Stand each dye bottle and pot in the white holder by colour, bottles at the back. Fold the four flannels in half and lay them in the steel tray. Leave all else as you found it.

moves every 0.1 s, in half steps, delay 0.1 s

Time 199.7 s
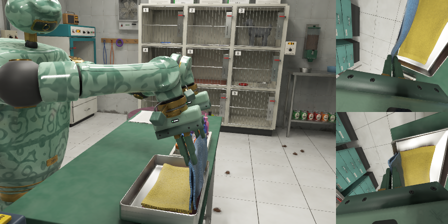C514 R516575413533594493408534519004e432524388 L527575463533594493408534519004e476546527

hold
hold
hold
hold
R496502502 L496504502
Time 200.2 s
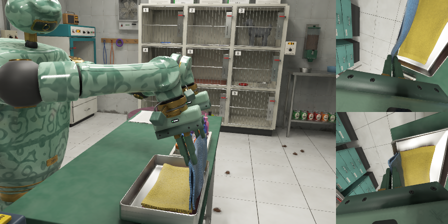C514 R516575413533594493408534519004e432524388 L527575463533594493408534519004e476546527

R495508503499502498500 L495510503
R490514502 L490512502500502500500
R486516502 L486514504
R482516504 L482516504
R483516506 L480518505
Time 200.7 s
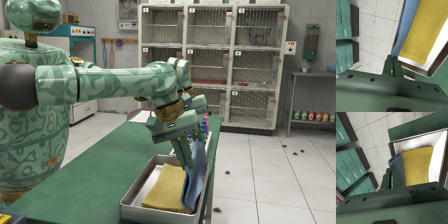C514 R513578414534594492408535520004e431525387 L525578464533594492408534520004e476548529

R480516505 L478516506
R478516506 L478516506
R478516506 L480516505
R479516503 L480516505
R480518505 L480516505
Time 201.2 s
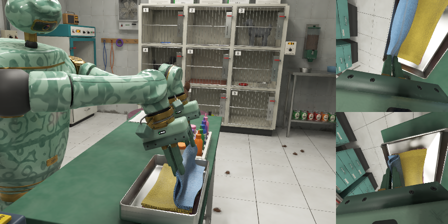C514 R508583415534594492408535520004e428527383 L520583465533594492408534520004e477553532

R480518505 L480516505
R482516504 L480518505
R482516504 L480518505
R480516505 L480516505
R480516505 L480516505
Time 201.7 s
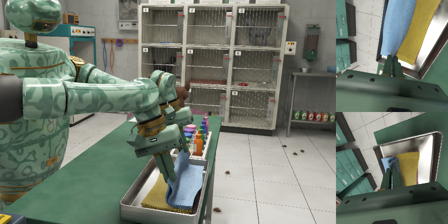C514 R502589416534594492408535520004e425530380 L514588466533594492408534520004e476558536

R480518505 L480518505
R480518505 L480516505
R480516505 L480516505
R478516506 L480518505
R479516503 L480516505
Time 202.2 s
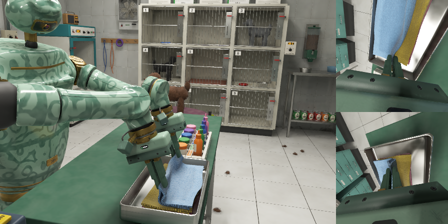C514 R498593417534594492408535520004e423532378 L509593467533594492408534520004e476561538

R480518505 L480516505
R480518505 L480516505
R480516505 L480516505
R482514504 L482514504
R484512503 L484514503
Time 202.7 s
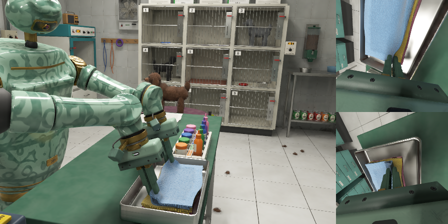C514 R492598419534594492408535520004e421534376 L504598468533594492408534520004e475564541

R488510503 L488510503
R490506502 L490506502
R494502501
L498500501
hold
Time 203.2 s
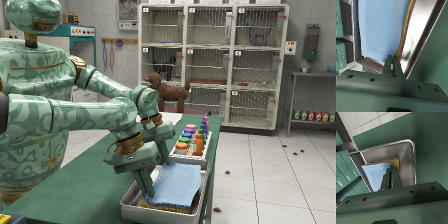C514 R490600419534594492408535520004e420535375 L502600469533594492408534520004e474566542

hold
R498498501500500500510 L498498501500500500510
R496496502500500500515 L496496502500500500515
R496494502 L496494502
R496494502 L496494502
R494494501 L494496501
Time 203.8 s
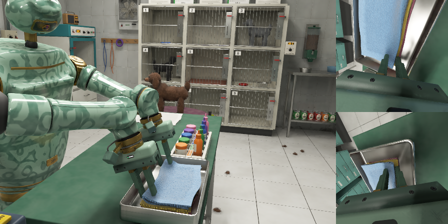C514 R489599419534594492408535520019e420535375 L501599469533594492408534520019e474566542

R494494501 L494496501
R493494503 L493492503
R493492503 L493490503
R490486502 L490486502
R487482501 L487482501
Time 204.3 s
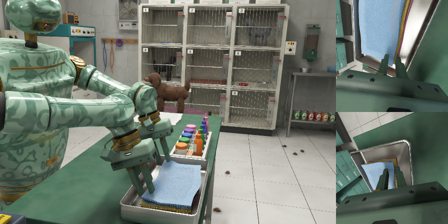C514 R488598420534594492408535520019e419534374 L500598470533594492408534520019e475565543

R487476501 L486476504e503492501
R488472503 L486472504
R485468505 L484470503
R482466504 L482468504
R480464505 L478464506
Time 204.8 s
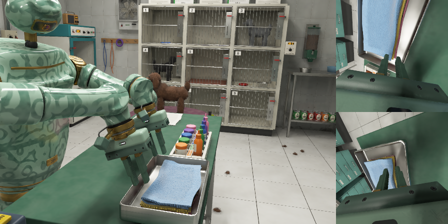C514 R484590420534594492408535520019e416529373 L495590470534594492408534520019e477559543

R474464510501500502503 L474462510501500502503
R469466528502500504500 L472466529502500504500
R466470549501502506504 L469472552501500506504
R470484574502502510500 L472486573502502510500
R475500589504502514505 L479500587504502514505e501494577
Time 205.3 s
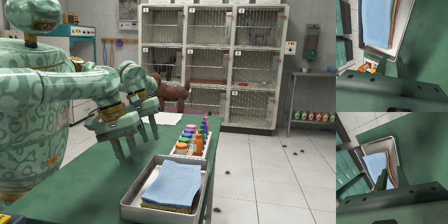C514 R477582428531595493407532521027e417525374 L489582478531595492407532520026e479551549

R479510592502502514500 L483508592505502515500e493504585
R482510593502502514504 L486512593505502515504e488504587
R482510593504502514500 L486512593504502514500e482504588
R479512592504502514505 L486512593504502514505e476506586
R481512591504502514500 L485512591504502514500e469506585
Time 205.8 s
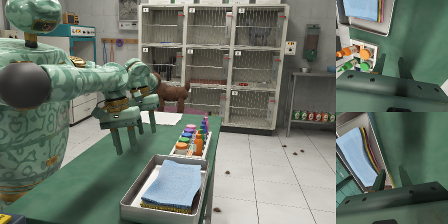C514 R471585453518598495405518524041e432525389 L484584503518598495405519523041e477551572

R482510593506502513504 L486512593504502514504e465504585
R480510593506502513500 L486512593504502514500e458502584
R481512591504502514504 L485512591505502515504e454500581
R484508583503500512500 L486510584504502514500
R485508571502500510500 L489510571502502510500
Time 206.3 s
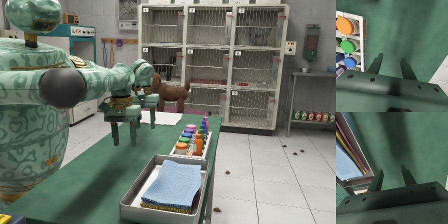C514 R466588478505600498404505526049e444528408 L480587528506600498404506526048e466552595

R488506554503502507500 L492506554503500507500
R491504537503502505500 L494504538503500505500
R494502520 L497502521
hold
L498500501503500501500
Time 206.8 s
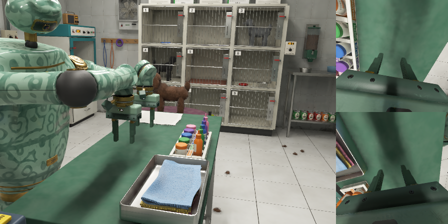C514 R464589490500600500404500527049e447531420 L478589539500600499404501526048e458551606

hold
L500498500500500500500
L500498500
hold
B500503500
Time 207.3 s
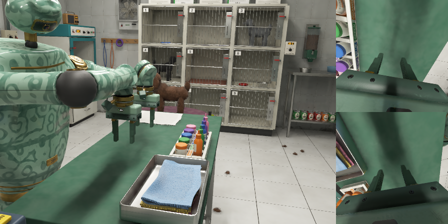C514 R464589489500600500404500527049e447531420 L478589539500600500404500526048e458551606

B499507500
B499513501
B498518501
B497523501
B497528502
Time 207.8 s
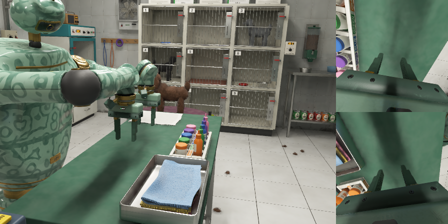C514 R465589496500600500404500527049e448531425 L479589545500600500403500526048e459551611

B497532502
B496536502
B496540502
B495544503
B495547503
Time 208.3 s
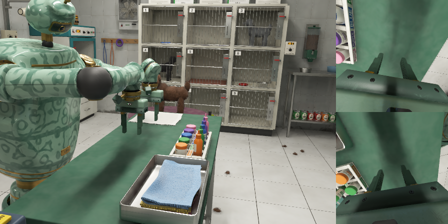C514 R469589516500600500403500526049e452531444 L482589566500600500403500525048e461551630

B495550503
B494552503
B494553503
B494555503
B494555504
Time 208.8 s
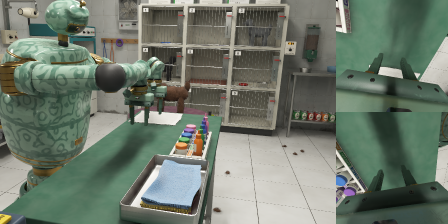C514 R473589549500600500403500525049e458531479 L486589598500600500403500524048e464551665

B494555504
B494556503
B494555503
B494553503
B495551503
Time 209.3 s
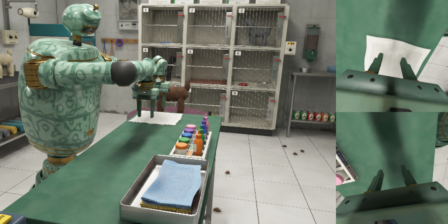C514 R477589577500600500403500524049e462531504 L490589627500600500403500523048e467551690

B495549503
B495546503
B495543503
B496540503
B496536502
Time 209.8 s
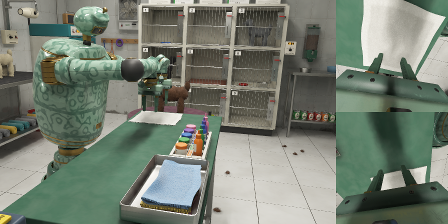C514 R480589604500600500403500522049e466531532 L492589654500600500402500522048e469551718

B496531502
B497526501
B498522501
B499517501
B499512501
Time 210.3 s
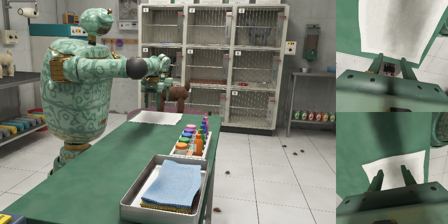C514 R482589619500600500402500522049e469531548 L494589670500600500402500521048e470551734

B499506501
hold
hold
hold
hold
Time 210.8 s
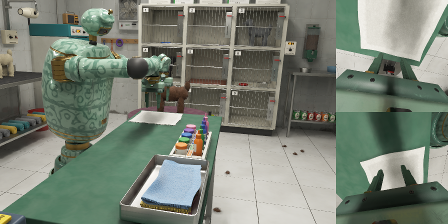C514 R483589622500600500402500522049e469531552 L494589672500600500402500521048e470551738

hold
hold
R499508498 L497508499
R499518498 L497520499
R496530497 L497530499
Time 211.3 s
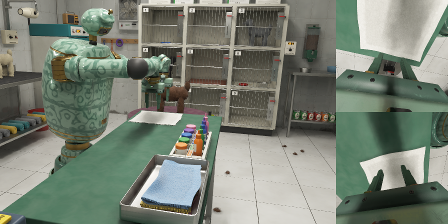C514 R482591622500600500402500522049e469532552 L494591672500600500402500521048e470552738

R496538497 L496538497
R498540496 L496542497
R498540496500498500500 L496542497
R498540496 L496542497
R497540495 L496540497
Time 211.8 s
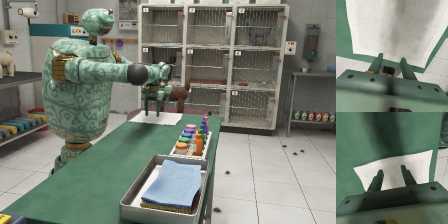C514 R482602621500600500402500521049e469539551 L493603671500600500402500521048e467559738

R498530496 L497530499
R499518498 L497518499500498500500
R497510499 L498508501
hold
R500498500
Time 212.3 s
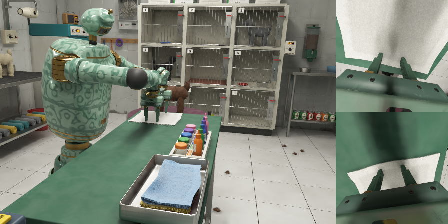C514 R482607620500600500402500521049e469542551 L493608671500600500402500520048e466561737

hold
L499500498
R498502501 L499502498
L500504500
R499504498 L498504501
R499504498 L498504501
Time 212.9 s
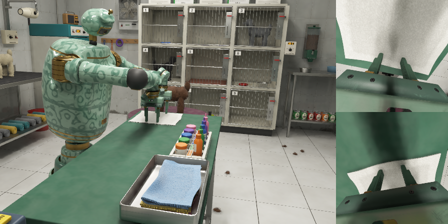C514 R482608620500600500402500521049e469542551 L493608671500600500402500520048e466562737

R500504500 L500504500
R498504501500500500496 L498504501500500500496
R500506500 L498504501
hold
R500504500 L500504500
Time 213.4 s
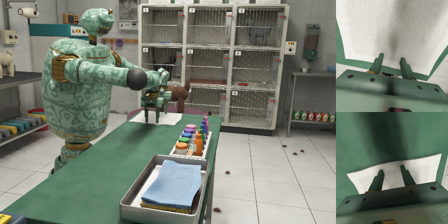C514 R482608620500600500402500521045e469542551 L493609671500600500402500520045e466562737

R500504500500500500494 L500504500500500500494
hold
R500504500500500500493 L500504500500500500494
hold
R500504500500500500494 L500504500500500500493
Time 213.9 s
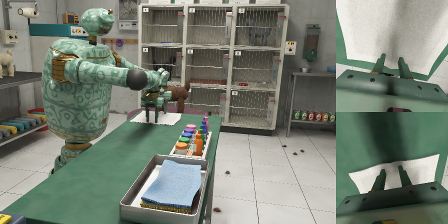C514 R482608620500600500402500521035e469542551 L493609671500600500402500520036e466562737

hold
R500504500500500500494 L500504500500500500494
hold
R499504498500500500494 L500504500500500500494
hold
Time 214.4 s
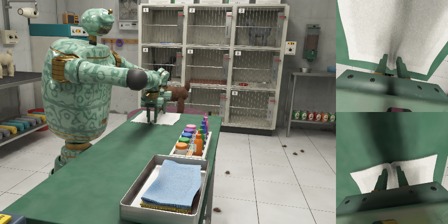C514 R482608620500600500402500521020e469542551 L493609671500600500402500520020e466562737

R500504500500500500494 L498504501500500500493
hold
R499504498500500500494 L500504500501500502495
hold
R500506500500500500495 L500504500500500500494
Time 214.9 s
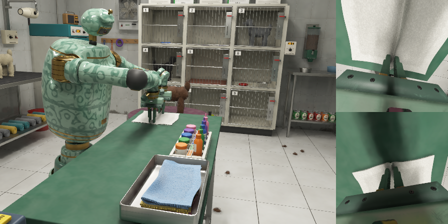C514 R482608620500600500402500520010e469542550 L493609671500600500402500520011e466562737

R500504500500500500495 L500504500500500500495
hold
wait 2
R500506500500500500490 L498504501500500500490
hold
R499504498
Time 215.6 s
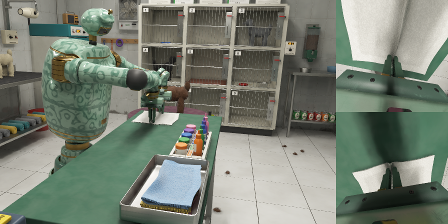C514 R482608620500600500402500521005e469542551 L493609671500600500402500520004e466562737

hold
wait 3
R500494500 L500494500
R498482501 L498482501
R497470499 L498470501
R497460499 L498460501
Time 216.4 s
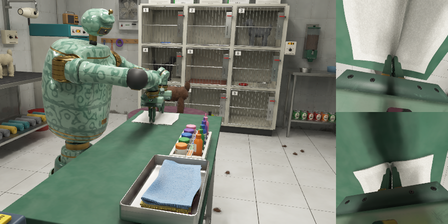C514 R482606620500600501402500520004e469540550 L493606671500600500402500520004e467560738

R500454500498500501500 L498454501
R500450500 L498450501
R498450501 L500450500
R497452499 L499450498
R499452498 L497450499
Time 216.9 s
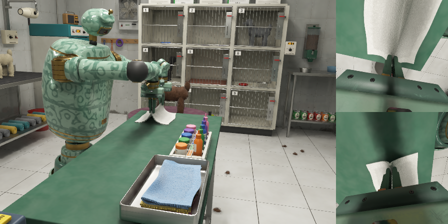C514 R482594620500600500402500521004e469533550 L493595671500600500402500520004e469554738

R499450498 L498450501
R498450501 L498450501
R498450501 L498450501
R498450501 L500452500
R498452501 L500452500501502502500
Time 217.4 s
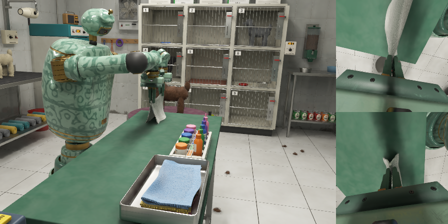C514 R482579620500600500402500521004e468522550 L492580671500600500402500520004e472543737

R500456500498502501500 L497454499
R500462500 L497462499
R497470499 L500470500
R498478501 L500478500
R500488500 L498488501
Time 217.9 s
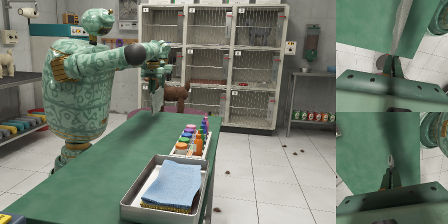C514 R482570620500600499402500521004e467517551 L493570671500600500402500521004e474537737

hold
hold
hold
hold
B500498500
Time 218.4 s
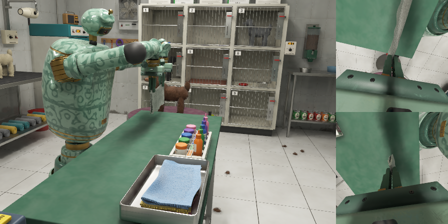C514 R482568620500600499402500521004e467516551 L493568671499600500402500521004e474536737

B501492500
B502483499
L497498495502500499500 B502475498
B503467497
L499498498 B504460497
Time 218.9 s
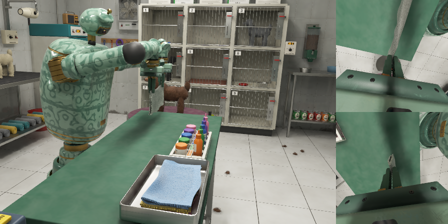C514 R481568612500600499402500522004e465516540 L492568662500600500402500522004e473536725

B505454497
B505447497
B506442497
B506438496
B506435495
